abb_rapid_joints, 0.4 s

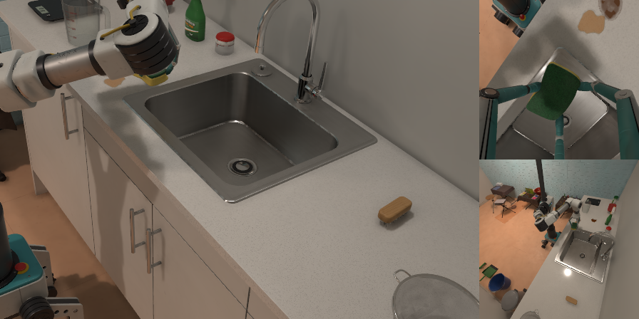R joints 130 44 -97 119 117 -93 63, 508 -134 1029, 0 0 -100, 98 19 0, 65, tips 0 -39 200, 33 21 200, -33 20 200. Torso joints 246. Base. Camera -210 -1427 1852, 50 62 -60, 81 -58 8
MoveAbsJ [129.8,44.1,-96.7,118.9,117.2,-93.0,63.4], vmax, fine, tool0;
g_MoveTo 65.0;
Set_thumb [0.0,-38.8,199.6];
Set_index [33.2,20.5,200.2];
Set_middle [-33.1,20.3,200.1];
Set_torso [246.3];
Set_base [0.0,0.0,0.0];

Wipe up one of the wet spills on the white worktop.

MoveAbsJ [129.7,44.5,-96.7,119.0,117.2,-93.0,63.2], vmax, fine, tool0;
g_MoveTo 49.8;
Set_thumb [0.0,-33.9,198.9];
Set_index [29.2,17.0,199.7];
Set_middle [-29.1,16.7,199.6];
Set_base [2.1,58.9,0.1];
